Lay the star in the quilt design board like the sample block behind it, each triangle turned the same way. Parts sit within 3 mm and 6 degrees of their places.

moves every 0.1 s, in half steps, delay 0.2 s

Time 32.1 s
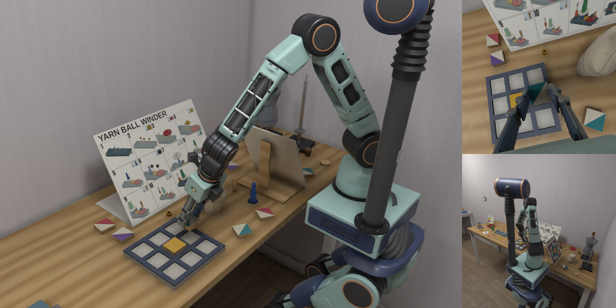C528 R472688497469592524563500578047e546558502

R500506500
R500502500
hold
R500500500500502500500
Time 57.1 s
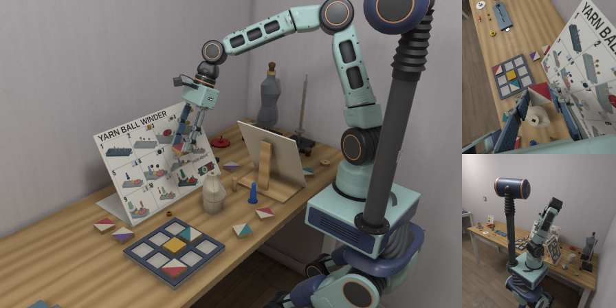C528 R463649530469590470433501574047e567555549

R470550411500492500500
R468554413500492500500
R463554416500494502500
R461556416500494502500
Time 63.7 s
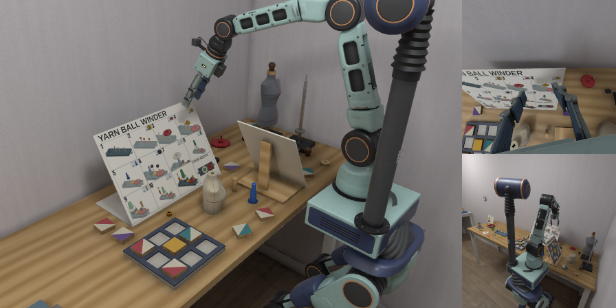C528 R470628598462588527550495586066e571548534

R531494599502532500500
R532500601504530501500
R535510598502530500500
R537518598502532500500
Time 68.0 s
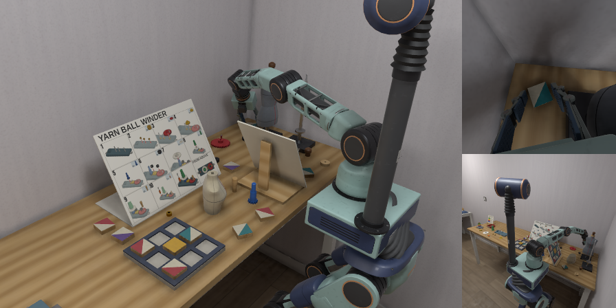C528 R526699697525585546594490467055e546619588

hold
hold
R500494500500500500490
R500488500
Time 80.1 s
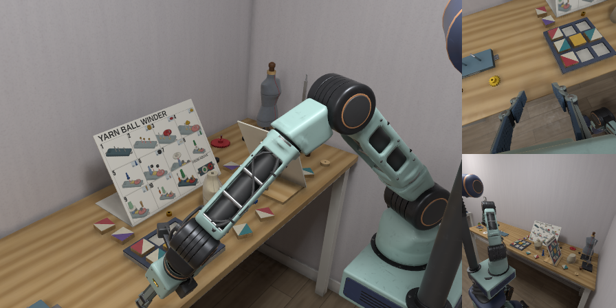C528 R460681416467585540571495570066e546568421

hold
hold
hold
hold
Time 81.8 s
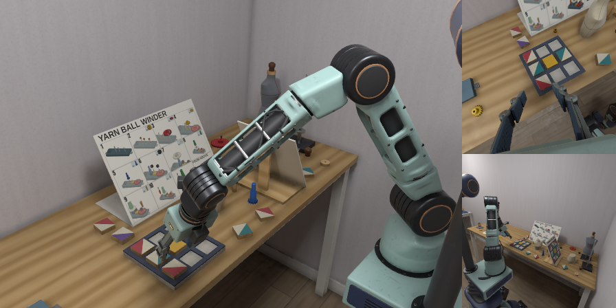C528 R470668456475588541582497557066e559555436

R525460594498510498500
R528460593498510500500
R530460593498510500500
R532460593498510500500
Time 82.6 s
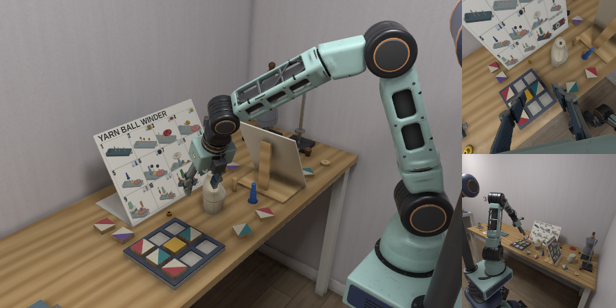C528 R484650497483590540590498544066e573549449

R547464587500508500500
R548466587498508500500
R553470586498508500500
R555472584500506500500
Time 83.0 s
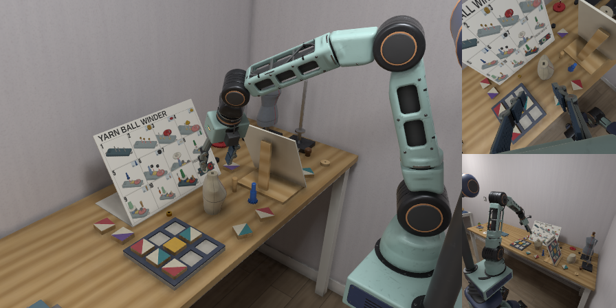C528 R493644513485590540592499539066e579547452

R557472583500506500500
R561474581498508498500
R565476582498508498500
R566478580500506500500
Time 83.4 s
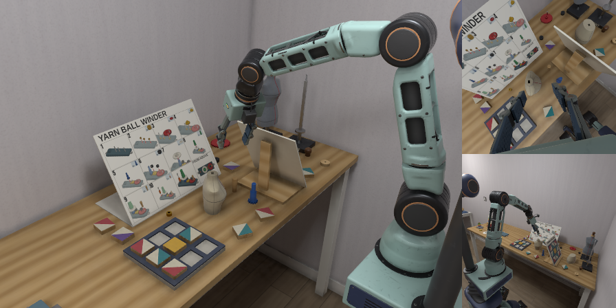C528 R508637534487591539594499533066e583546455

R568482576500506500500
R570484574500506500500
R571490572500506500500
R574494575500506500500
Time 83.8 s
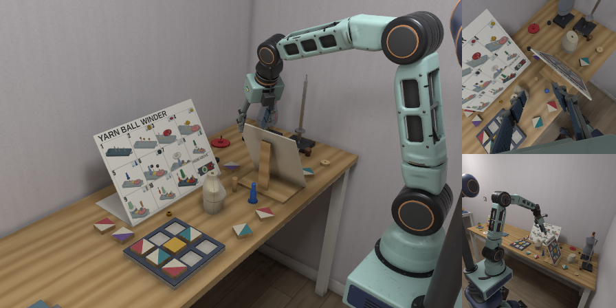C528 R521633549489591539595499530066e586546458

R574500575498506500500
R575508571
R579516571500504500500
R576524567500506500500
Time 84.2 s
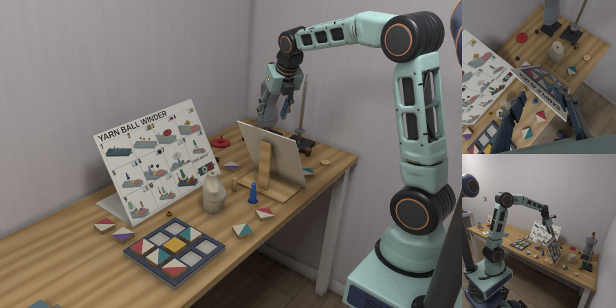C528 R538632565490592538597500526066e587548465

R572536564
R570548562500504498500
R565560553500506500500
R558570548
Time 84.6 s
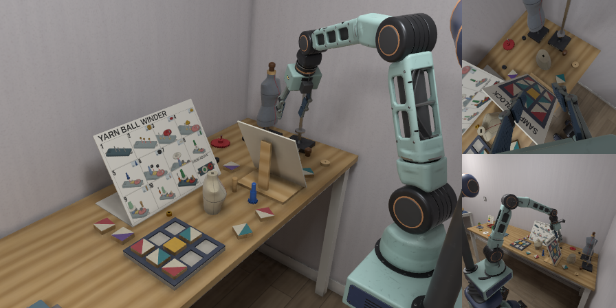C528 R557640581492592538597500523066e587551474

R551582541500504500500
R544588534500504500500
R533594525500504500500
R528598520500504500500
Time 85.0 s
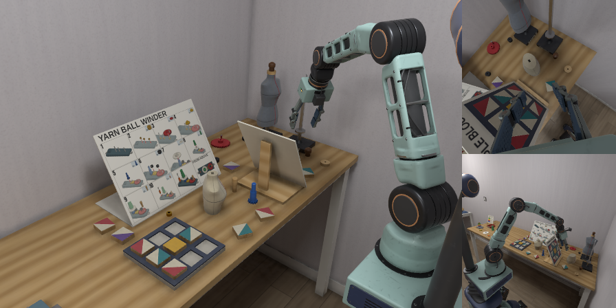C528 R567655589492592537598500520066e587556485

R518600515500504500500
R513596510
R509586505500502500500
R506572503
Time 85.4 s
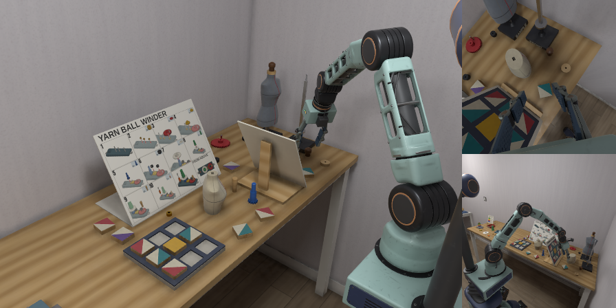C528 R573677593493593537599500517066e586564496

R504554503500502500500
R500538500
R498524500
R500512500
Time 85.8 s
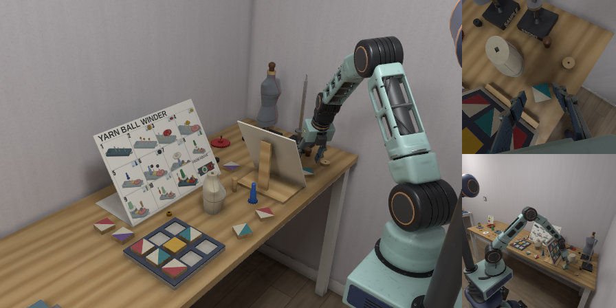C528 R574692594494593537599500516066e586570502

hold
hold
hold
hold
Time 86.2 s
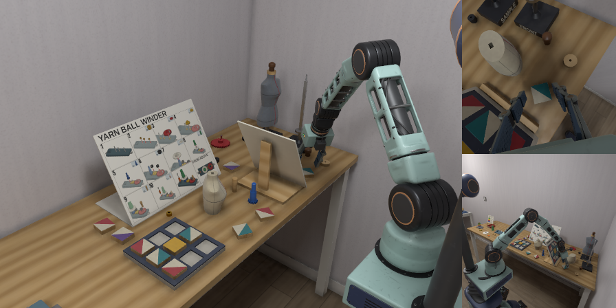C528 R574694594494593537599500516066e586570503

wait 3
R500508500500500500493
R502516498
R504522499
R504524499
R502522500
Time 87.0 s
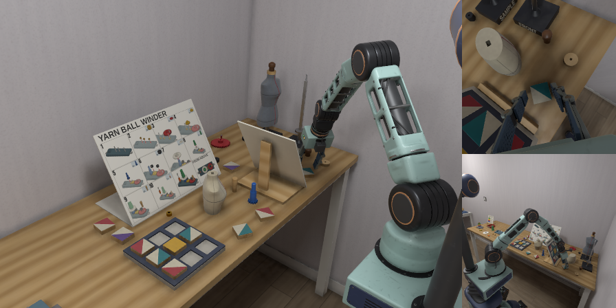C528 R574697594494593537599500516059e586572505

R500514500500500500479
hold
hold
hold
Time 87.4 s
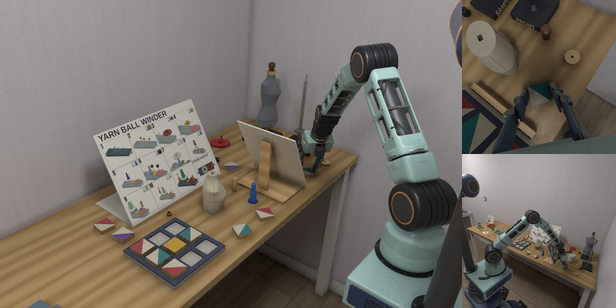C528 R575700594494593537599500516048e586573506

R500486500500500500490
R500472500500498500490
R498452500500496500500
R496434499500492500500
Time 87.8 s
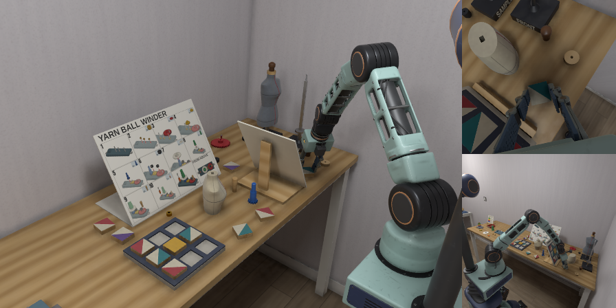C528 R575697594494593537599500516047e586572505

R494414497500488500500
R491402495500484500500
R485400492500484500500
R479400489500486500500
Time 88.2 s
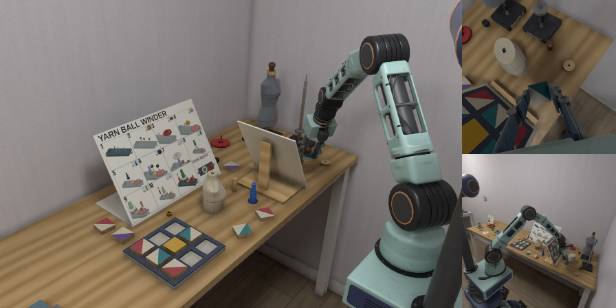C528 R573679593490593536597500525047e590563497

R474402484500486500500
R467406479500486500500
R457410476500486500500
R448416471498486500500
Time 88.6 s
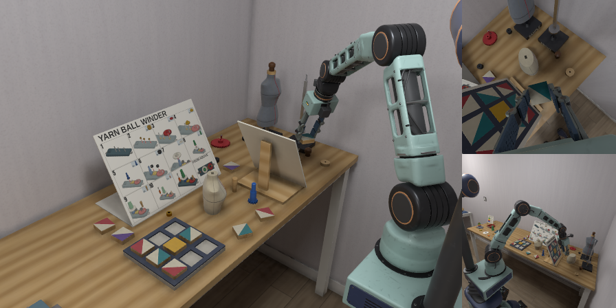C528 R566655589486592535593500536047e592556486

R438426463498486500500
R433434460500488500500
R427442456500488500500
R424452451500488500500
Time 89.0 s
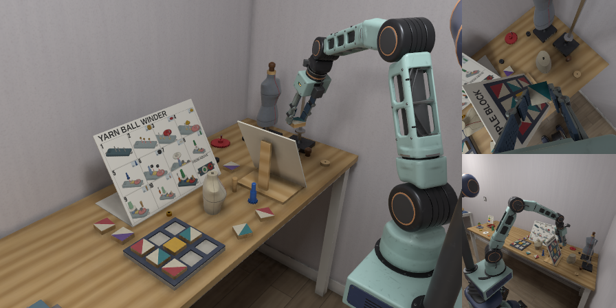C528 R552638581483593534589500546047e591552478

R419462446500488502500
R417468444500488500500
R419474440498490500500
R418482434498490500500
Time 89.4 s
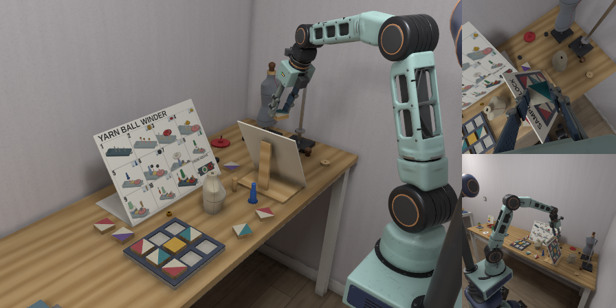C528 R537631571480593532585500552047e589549471

R425494429500490502500
R430502426500490502500
R434512422500490502500
R437518419498490500500
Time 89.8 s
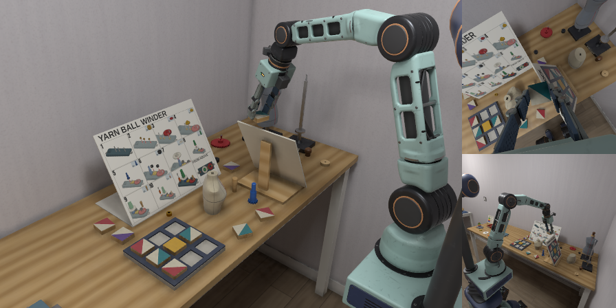C528 R518629554477593530580500559047e587548465

R443524417498492500500
R445530416500492500500
R451534417500492500500
R453538413498492500500
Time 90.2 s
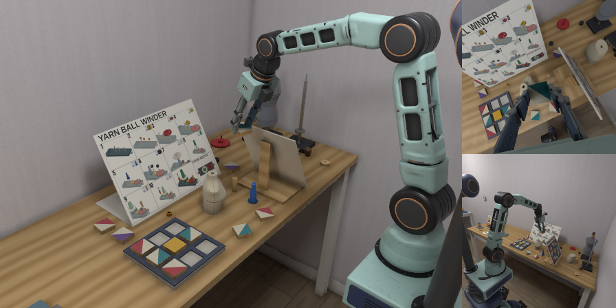C528 R506634538476593529577500564047e585547460

R455540413498492502500
R457542413500492502500
R459542416500492500500
R459546416498492500500
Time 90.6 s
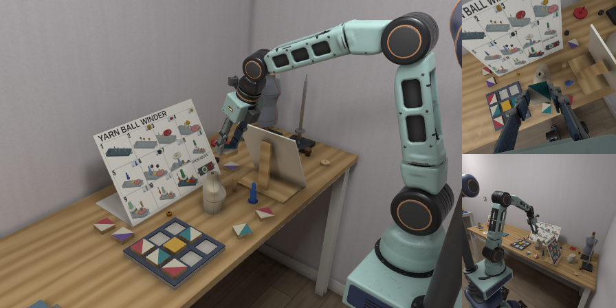C528 R496643519474593527573501568047e584547456

R461550416498494500500
R463552416500494500500
R463554418500494500500
R464558422500494502500
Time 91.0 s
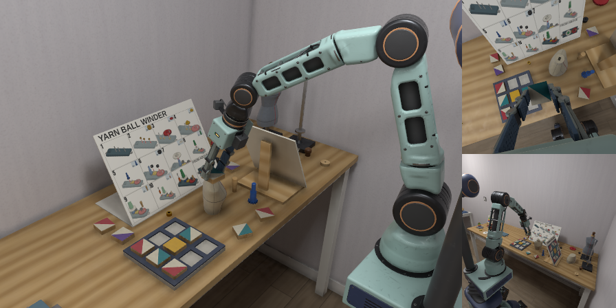C528 R487654501473593526570500572047e578548454

R468564423498494502500
R470568425498494500500
R473572434500494500500
R476576442500494500500
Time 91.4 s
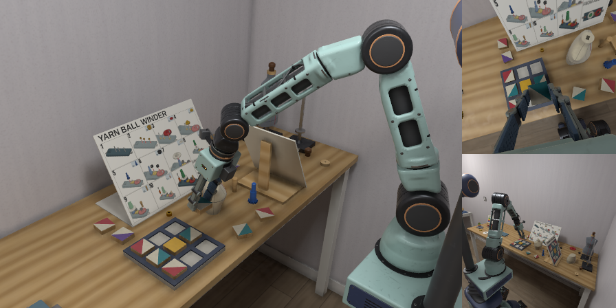C528 R479668484472593524567501575047e568551452

R482574455
R490564472498496502500
R494550483
R497538492500498500500e476516499
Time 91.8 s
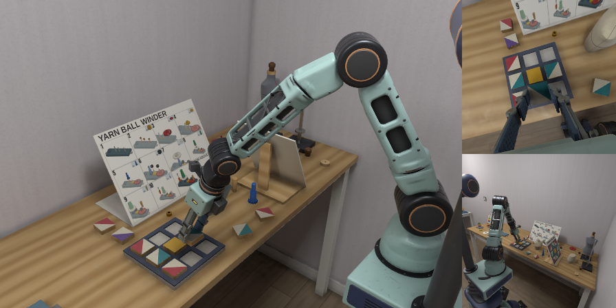C528 R475684474471593523564501577047e557557449

R501524496
R500512500
R500506500
hold
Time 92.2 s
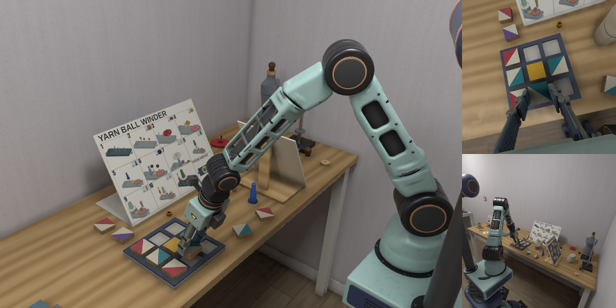C528 R474689473471593523563501577047e553559449

hold
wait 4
R502508500
R504516501
R504518501
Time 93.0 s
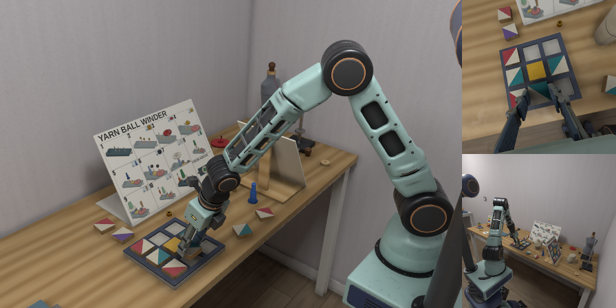C528 R474690473471593523563501577047e552560449

R502516500
R502514500
R502514500
R500510500
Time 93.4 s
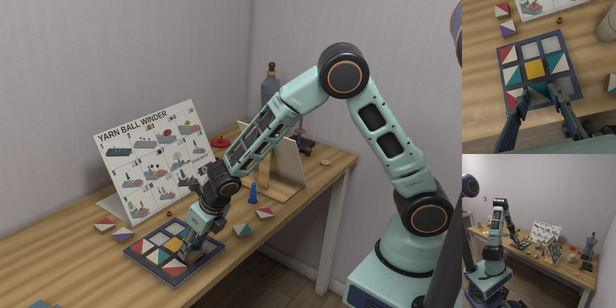C528 R475694473471593523563501577047e550561448

R498508500
R500506500
R500504500
hold
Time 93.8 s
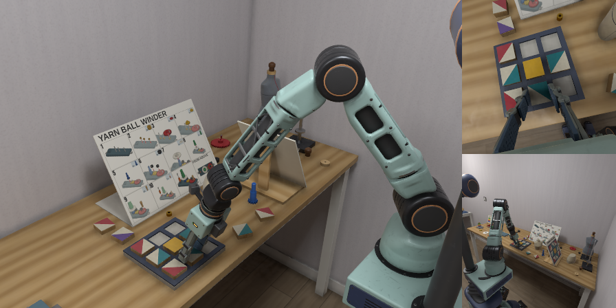C528 R475696473471593523563501577047e549562447

hold
R500502500500500500510
R500502500500500500504
hold
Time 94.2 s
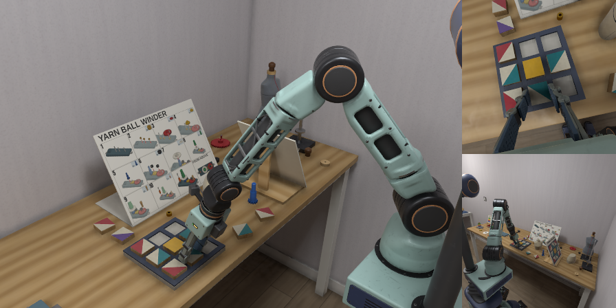C528 R475696473471593523563501577049e549562447

hold
hold
hold
R500488500
R502474500
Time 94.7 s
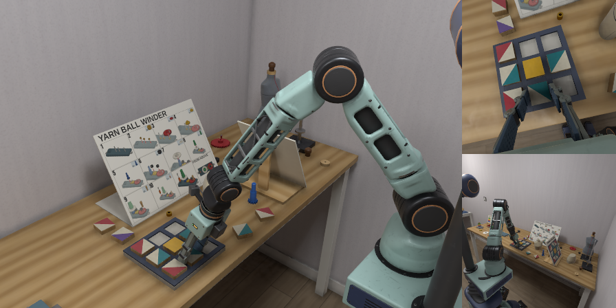C528 R475697473471593523563501577051e549562447

R505462505500494500500
R509458509500486500515
R521464523500478500500
R534474533500470500500
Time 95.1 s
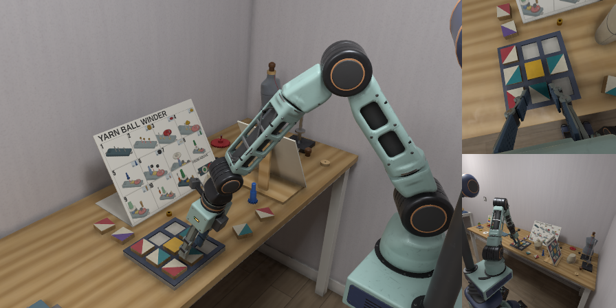C528 R477688475469593521557501582054e555558450

R541486540500466500500
R546494545500464500500
R548500545500464500500
R548502545500464500500
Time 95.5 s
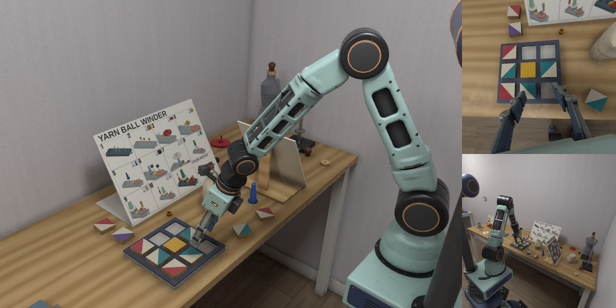C528 R485686482465593514538500593066e566554462

R546500547500464500500
R548500549500462500500
R550500549500462500500
R550500549500464500500
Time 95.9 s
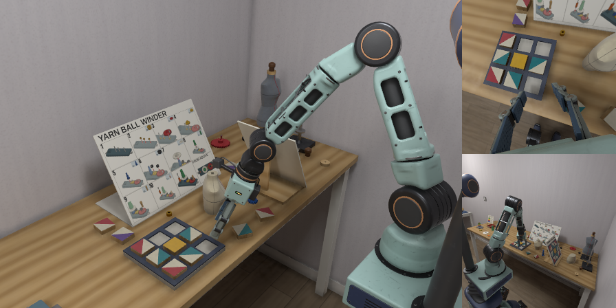C528 R496686492463593504510500599066e580555480

R548502549500464500500
R546506547500464500500
R541516540500468500500
R532524531500472500500
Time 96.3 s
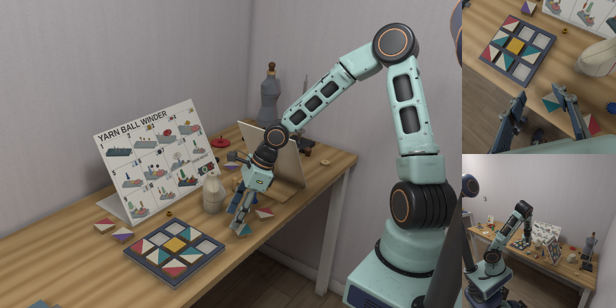C528 R507686502463593493482500598066e596562496

R520528519500478500500
R509528509500486500500
R504522503502492500500
R502514500
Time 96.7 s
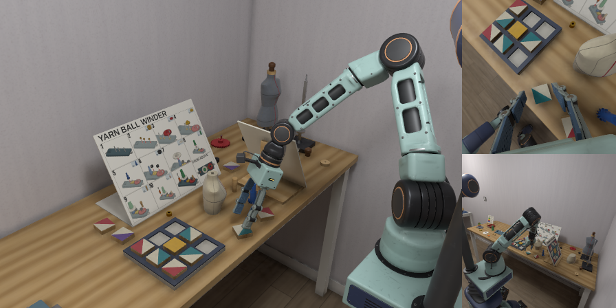C528 R512692506464593487466500594066e602570506

R500508500
hold
R500500500
hold
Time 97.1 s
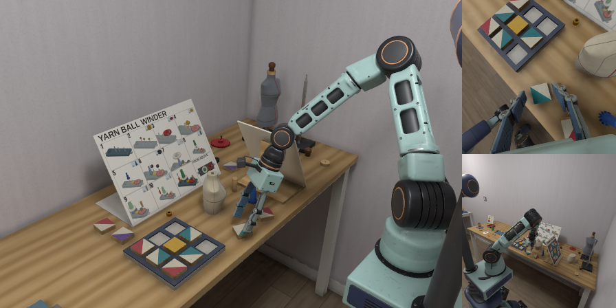C528 R512694506465593487464500593066e601571506

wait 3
R500506500500500500493
R502516502
R502524502500498500500
R500526500
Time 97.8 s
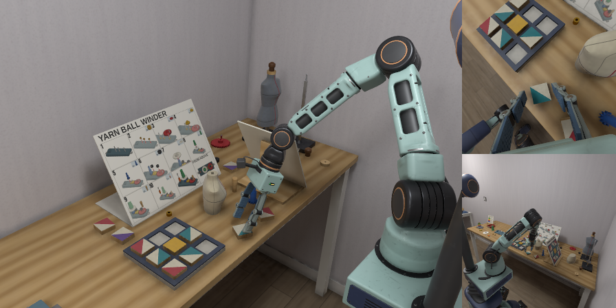C528 R512696506465593487465500593059e600571507

R500520500
R500514500500500500479
R500506500
hold
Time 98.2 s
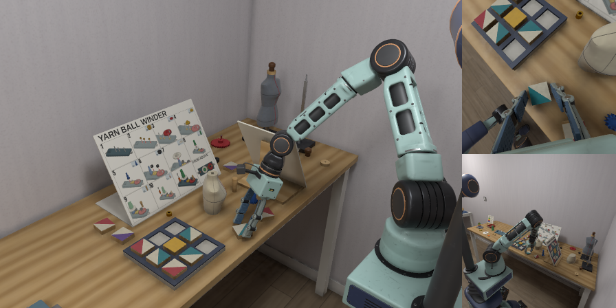C528 R512700506465593487464500593053e598574509

hold
R500488500500500500490e510498499
R500474500500502500490e515490494
R496456499500510500500e511474477
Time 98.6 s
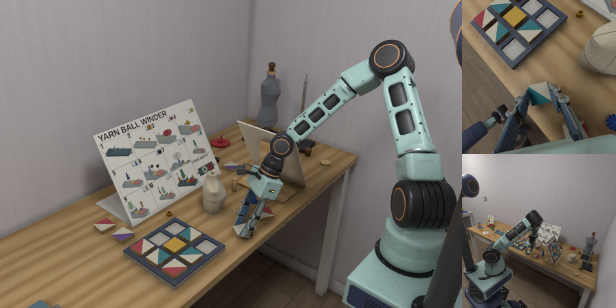C528 R512699506465593487464500593047e599574509

R488442496500518500500
R475442492498524500500
R457450490498528500500
R437468485500532500500
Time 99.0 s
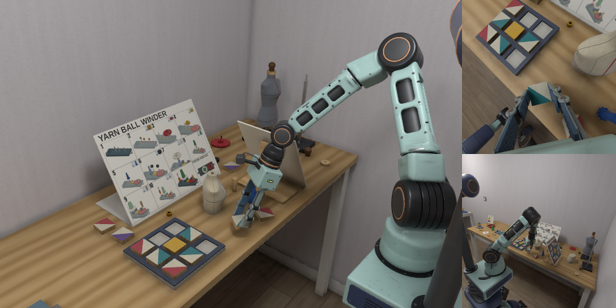C528 R509688506463593491476500597047e600566501

R424482481500536500500
R418492481500536500500
R414498480500536502500
R416500480502536502500
